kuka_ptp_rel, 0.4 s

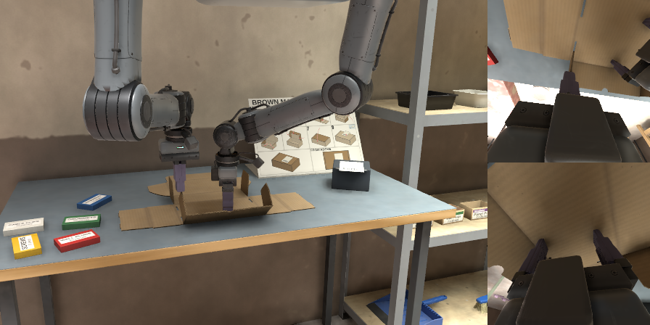R joints 10 2 -39 66 -25 -71 -12, 373 -20 15, 0 1 -100, 96 -26 0, 91. L joints -15 7 -24 106 2 -89 23, 306 126 109, 0 0 -100, 0 -100 0, 0. Torso joints 648. Base. Camera -779 305 467, 92 -30 -26, -31 -95 0

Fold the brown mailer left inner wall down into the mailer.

R: GRIP(92.4)
L: PTP_REL {A1 1.80, A2 -4.03, A3 11.54, A4 -2.99, A5 -3.47, A6 0.00, A7 -8.67}
